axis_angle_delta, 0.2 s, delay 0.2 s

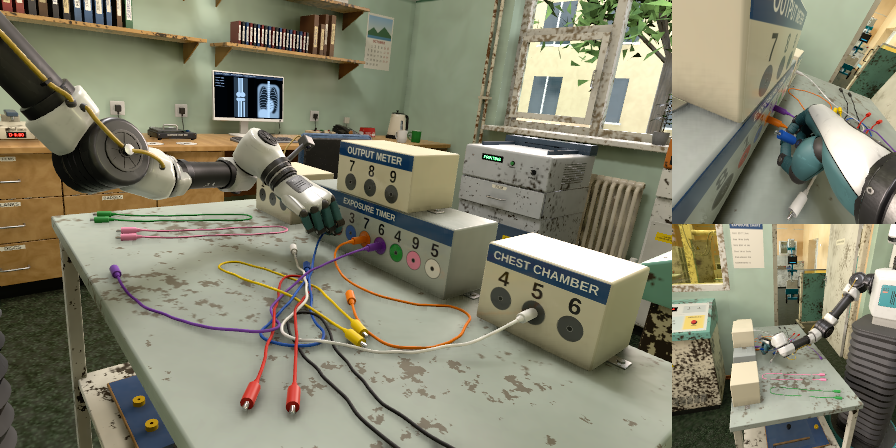R 465 -562 841, 19 -39 -90, -57 -79 22, 0, tips 16 43 104, 20 50 107, 6 45 63, -10 43 56, -22 42 51. Base. Camera -351 -786 1109, 93 25 -27, 28 -96 8

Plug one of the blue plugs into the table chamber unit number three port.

position: -4.4 1.6 2.4; rotation: 0.22 -0.26 0.94 12.9; gripper: 1.2; thumb: 0.1 -1.4 0.2; index: -0.2 1.7 0.1; middle: 0.0 -0.1 0.8; ring: 0.0 -0.2 0.5; little: 0.1 -0.2 0.6
base: 0.0 0.0 0.0
